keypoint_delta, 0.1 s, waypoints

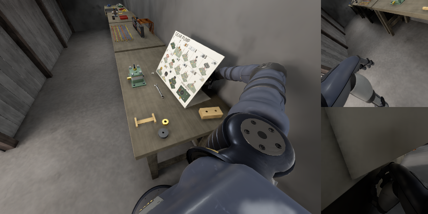R 335 552 730, 27 91 32, -76 0 65, 2, tips 18 34 106, 18 59 108, 7 44 68, -10 40 61, -21 39 55. L -530 325 -85, 0 100 0, 21 0 -98, 96, tips 15 12 123, 21 -106 124, 4 -106 125, -13 -107 122, -28 -104 102. Base. Head -42 48. Camera 1418, 0 74 67, 100 0 0

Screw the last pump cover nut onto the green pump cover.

R500490500496500502503500496t500502499i501497498m500500497r500500498l500500499 L500500501 B500500500 E504501
